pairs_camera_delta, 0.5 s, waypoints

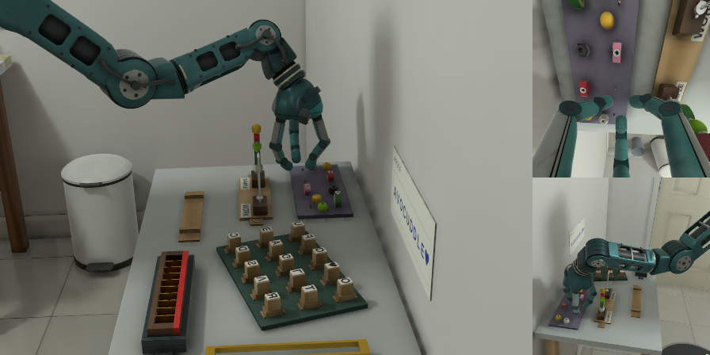R 62 -34 1463, 3 92 40, -91 -14 38, 30, tips 0 -23 153, 20 11 153, -20 11 153. Base. Camera 601, -3 -92 -40

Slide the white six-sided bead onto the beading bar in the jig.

position x=-20 y=+11 z=-21 rotation rx=+0.0 ry=+0.6 rz=+0.4 grip=-1 index index_x=+0 index_y=+0 index_z=+0 middle middle_x=+1 middle_y=+0 middle_z=+0 | base forward=+25 left=+1 turn_left=+3.6
